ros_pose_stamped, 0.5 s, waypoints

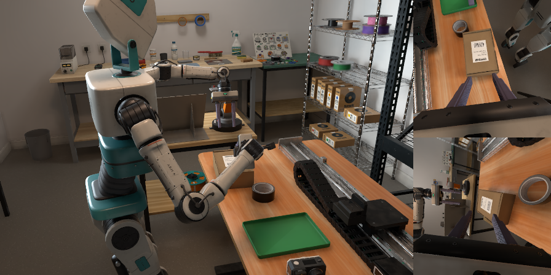R 475 -85 201, 25 85 -47, -13 -45 -88, 60. L 563 229 205, -12 -41 -91, -96 29 0, 60. Base. Camera -122 -1246 825, 33 86 -39, 93 -38 -3
right_pose: {position: {x: 0.4747, y: -0.0847, z: 0.2005}, orientation: {x: -0.849, y: 0.121, z: -0.073, w: 0.509}}
right_gripper: {position: 0.0602}
left_pose: {position: {x: 0.5635, y: 0.2285, z: 0.2054}, orientation: {x: 0.584, y: -0.782, z: 0.129, w: 0.175}}
left_gripper: {position: 0.0604}
base: {forward: 0.0000, left: 0.0000, turn_left: 0.000}

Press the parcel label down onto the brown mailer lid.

finished: true
